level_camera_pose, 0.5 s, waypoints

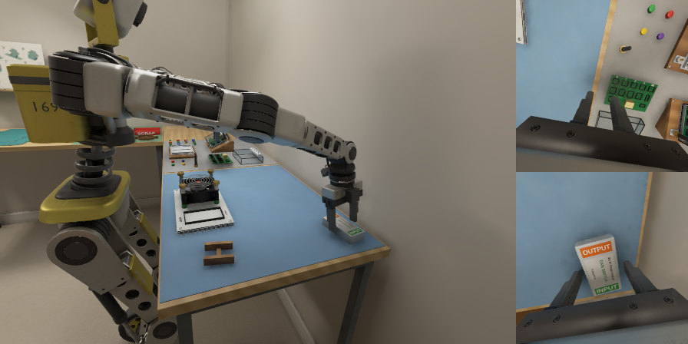R 265 367 580, 17 98 -8, 86 -11 49, 76. L -182 247 1073, 0 100 0, -35 0 94, 31. Base. Camera 399, 2 36 93, 100 -5 0
R566592395517598492586489549076 L455562518500600500465500594031 B500500500

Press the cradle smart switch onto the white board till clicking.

R566593395517598492586489549036
